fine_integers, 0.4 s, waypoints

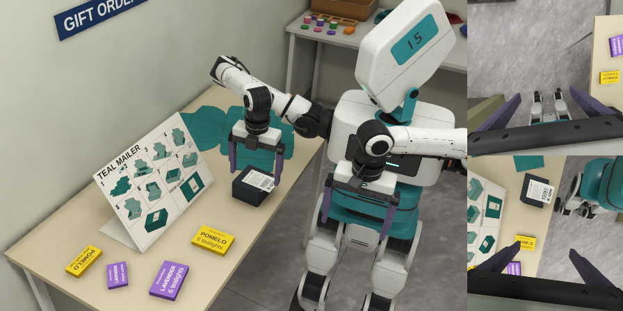R 291 -331 275, 0 0 -100, 0 100 0, 128. L 441 -18 340, 0 0 -100, 0 -100 0, 128. Base. Camera 1241 21 1135, -72 -32 -62, -41 91 0
29121,-33132,27450,-25,-31399,0,12800,44060,-1799,34019,31413,12,-30,12800,0,0,0

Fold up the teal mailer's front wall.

29079,-33124,27476,-24,-31417,1,12800,44017,-1788,34052,31411,13,-1,12800,-11728,0,-15
